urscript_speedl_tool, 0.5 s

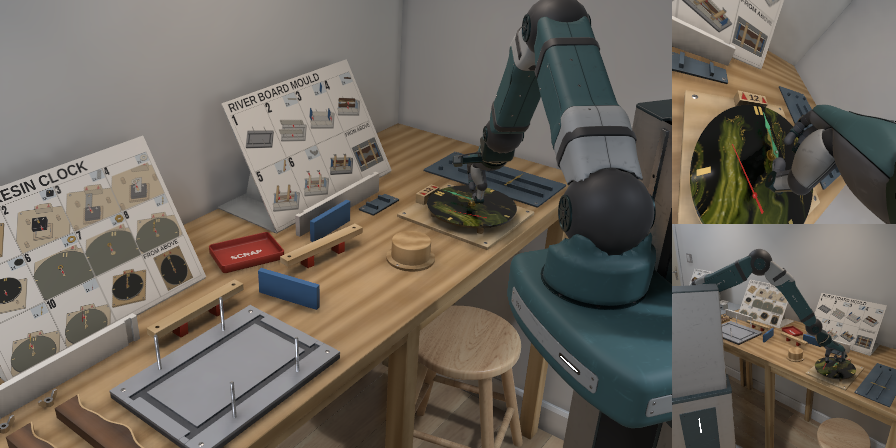R 308 776 1554, 0 100 6, -4 -6 100, 15, tips 17 26 106, 17 68 107, 6 44 74. Base. Camera 1682, 0 48 88, 100 0 0

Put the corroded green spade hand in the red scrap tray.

speedl(in_tool([0.001, 0.008, 0.026, 0.00, 0.00, 0.00]), a=5)
rq_move(217)
set_thumb([0.000, 0.000, 0.000])
set_index([0.000, 0.000, 0.000])
set_middle([0.000, 0.000, 0.000])
set_base([0.000, 0.000, 0.000])
